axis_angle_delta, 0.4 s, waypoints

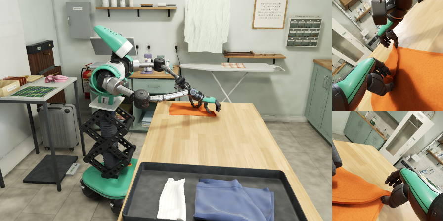R 770 -127 184, 33 9 -94, 89 29 34, 36, tips 15 21 124, 21 72 126, 4 73 125, -13 73 122, -28 74 109. L 652 -4 171, 22 -10 -97, -88 41 -24, 22, tips 15 -27 124, 21 -65 125, 4 -64 125, -12 -64 122, -28 -65 109. Base. Camera 672 -1921 879, -12 92 -37, 99 13 0

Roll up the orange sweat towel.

right position: 0.0 0.0 0.0; gripper: 3.6; thumb: 0.0 0.0 0.0; index: 0.0 0.0 0.0; middle: 0.0 0.1 0.0; ring: 0.0 0.0 0.0; little: 0.0 0.0 0.0
left position: 0.0 0.0 0.0; gripper: 1.0; thumb: 0.0 -0.6 0.0; index: 0.0 0.7 0.0; middle: 0.0 0.8 0.0; ring: 0.0 0.8 0.0; little: 0.0 0.8 0.0
base: 0.0 0.0 0.0
